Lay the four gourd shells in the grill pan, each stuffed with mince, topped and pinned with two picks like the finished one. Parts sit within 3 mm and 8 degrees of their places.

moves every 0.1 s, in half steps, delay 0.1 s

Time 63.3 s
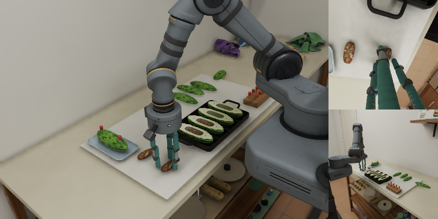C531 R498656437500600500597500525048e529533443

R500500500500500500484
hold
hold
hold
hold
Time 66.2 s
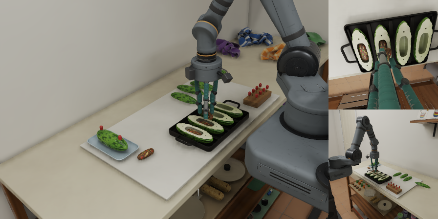C531 R533641485500600500512500599032e567520470

R536510548500462498500
R530514539502462500500
R519514525502468500500
R508514511500476500500
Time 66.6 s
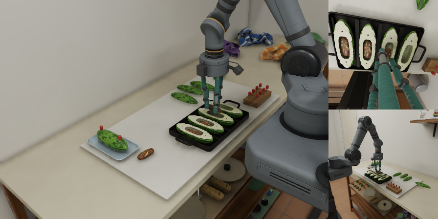C531 R542642497500600500480500598032e571522476

R501508504500488500500
hold
R500500500502500500500
hold
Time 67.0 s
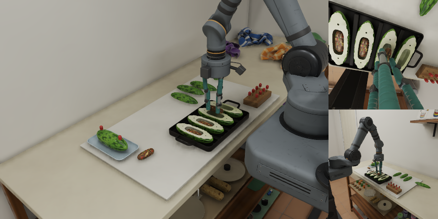C531 R543644498500600500469500595032e571523477

hold
R498508500
R498518502e494516509
R498522502
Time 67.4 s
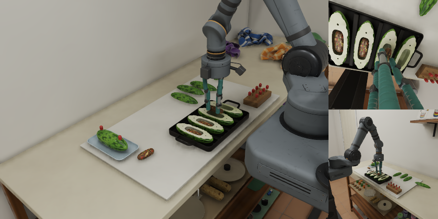C531 R543644498500600500469500595032e570523477

R502520500
R500516500
R500510500
hold
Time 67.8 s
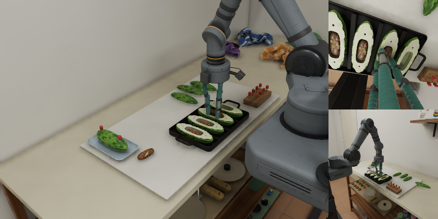C531 R543649498500600500469500595032e568526479

hold
hold
R498500500500500500515
hold
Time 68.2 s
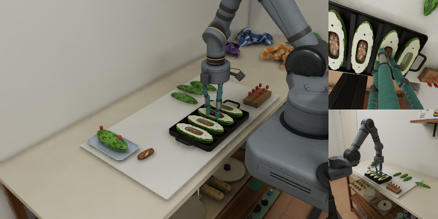C531 R543650498500600500469500595032e568526479

R500500500
hold
hold
hold
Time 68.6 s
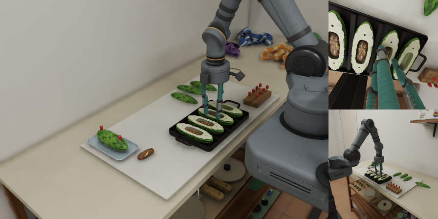C531 R543650498500600500469500595047e568526479

R500496500
R500486500
R493478495500506500500
R481476485500516500500
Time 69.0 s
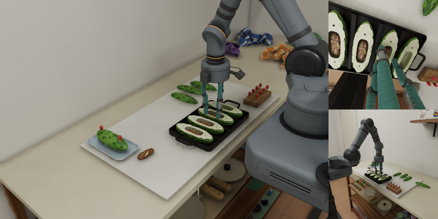C531 R543648498500600500469500595047e569525479

R465482476500526500500
R453488468500534500500
R448494463500536500500
R448496461500536500500
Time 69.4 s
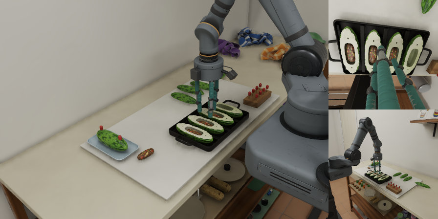C531 R535644493500600500490500600047e566523475

R448498463500538500500
R448500463498538500500
R448502463498536500500
R448502463500536502500
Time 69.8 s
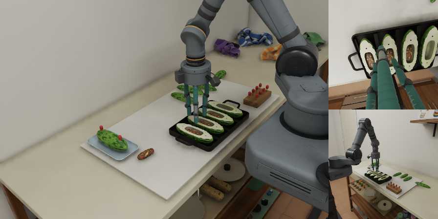C531 R524644485501600500518500598047e558524471

R446502464500538502500
R448502463500538502500
R448502463500536500500
R448500463500536500500
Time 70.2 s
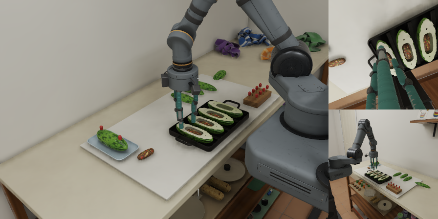C531 R512644477500600500544500590047e550525467

R446500464500538502500
R446502464500538502500
R448502463500536502500
R448502463500536502500
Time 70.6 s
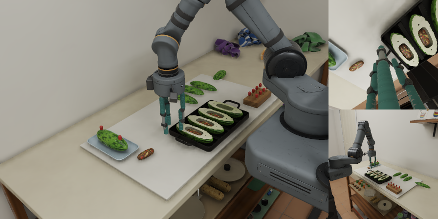C531 R502645470500600500564500576047e541527462

R448502463500536502500
R446504462500536500500
R446506464500536500500
R448508463500538502500
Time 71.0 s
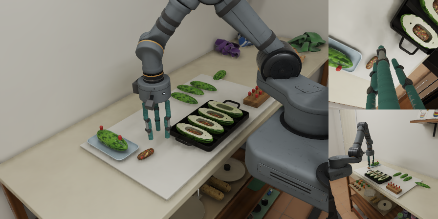C531 R490645461501600500584499554047e532530457

R453512466500538502500
R462516471500536502500e475526485
R472518481500532502500e480522490
R486516491498526502500
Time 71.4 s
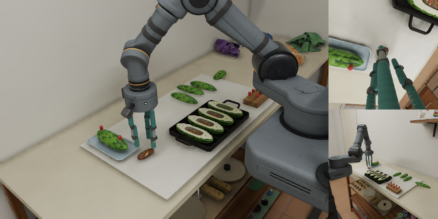C531 R481648454501600500595499531047e525535453

R493512495498516502500
hold
R500500500500502500500
hold
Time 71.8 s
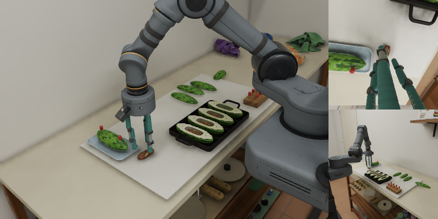C531 R479650453500600500598500518047e522537452

hold
R500508500
R500516498
R500524498
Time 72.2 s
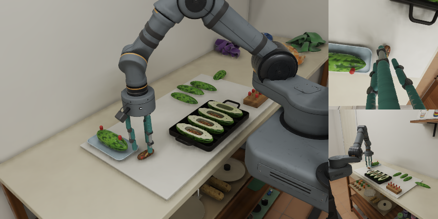C531 R479651453500600500598500518047e522537452

R500526498
R500520500
R500512500
hold
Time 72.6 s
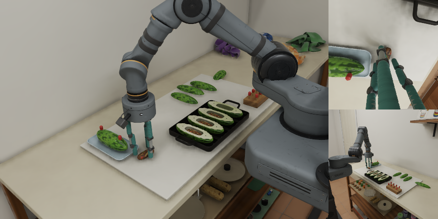C531 R479656453500600500598500518047e520540452

hold
hold
R500500500500500500485
hold
hold
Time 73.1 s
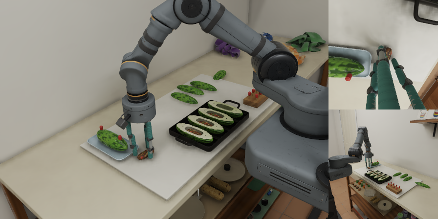C531 R479656453500600500598500518045e520540452

hold
hold
R502500500500500500497
hold
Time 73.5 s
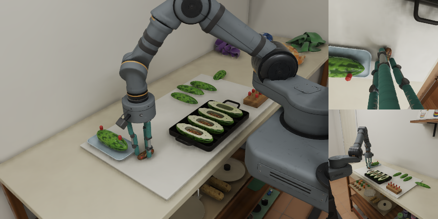C531 R479656453500600500598500518033e520540452

R500500500
hold
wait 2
R500486500
R502470502500498500500
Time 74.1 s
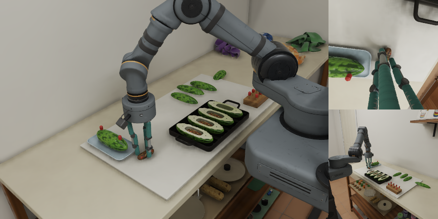C531 R479656453500600500598500518032e520540452

R514462509500488500500
R529464521500478500500
R543470534500470500500
R554478545500466500500
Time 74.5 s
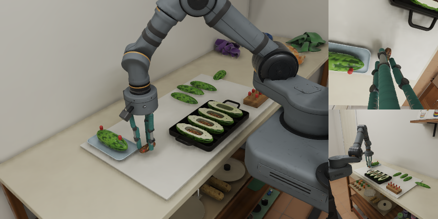C531 R481650454500600500597500524032e525535454

R560486547500462498500
R562490547500462498500
R562492547500462498500
R562492547500464498500
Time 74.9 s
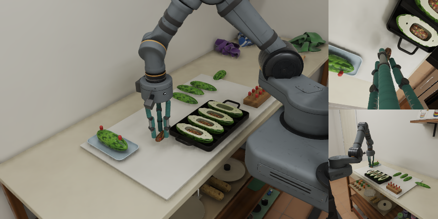C531 R494646464499600500586501551032e535530459

R562492547500464498500
R562494547500462498500
R564494547500462498500
R563494549500462500500
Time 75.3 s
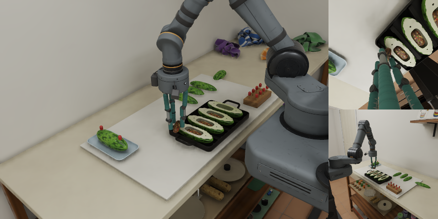C531 R507644475500600500569500573032e546526465

R563494549500464500500
R562494547500464498500
R562494547502462498500
R563494549502462498500
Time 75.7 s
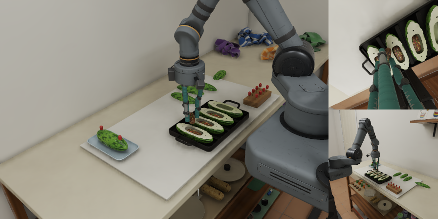C531 R521643485499600499546501589032e556524470

R563494549500462498500
R562494547500462500500
R562494547500462500500
R564494547500464498500
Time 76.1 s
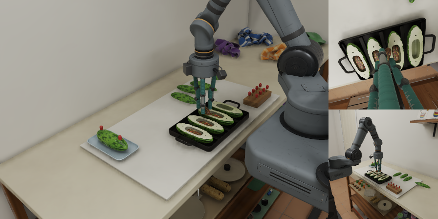C531 R534641496499600500519500598032e566522475

R563498549500464498500
R560502547500462500500
R553508541502462500500
R543512532502464500500
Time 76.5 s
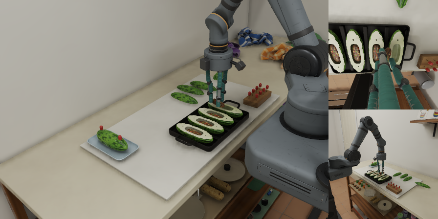C531 R547641506499600499492501600032e575522480

R527514521500470498500
R513514512500478498500
R505510503502488500500
R502504500502496500500
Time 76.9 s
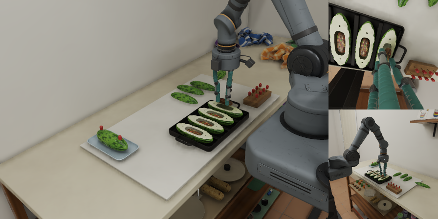C531 R554644511500600499470501595032e578524483

hold
hold
R498508502
R496516503
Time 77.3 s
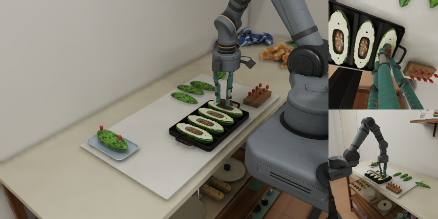C531 R554644511500600500468500595032e578524483

R498522500e496516509
R498522500
R502516500
R500508500
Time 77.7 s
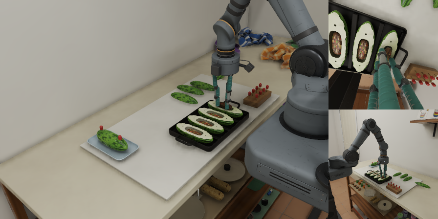C531 R554649511500600500468500595032e577527485

hold
hold
R500500500
hold
R500500500500500500540
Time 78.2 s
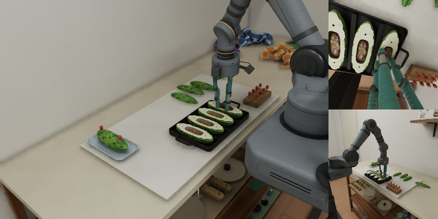C531 R554650511500600500468500595032e576528486

R500500500500500500540
R500500500500500500540
R500500500500500500540
R500500500500500500534
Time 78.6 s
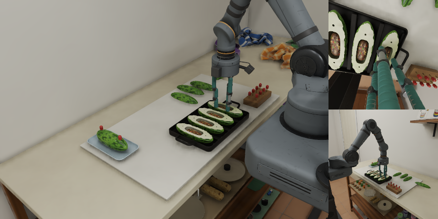C531 R554650511500600500468500595048e576528486

hold
hold
hold
hold
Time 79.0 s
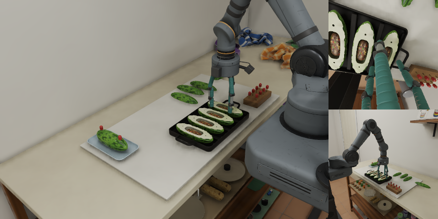C531 R554650511500600500468500595078e576528486

R500492500
R496482503
R480474520
R457476541
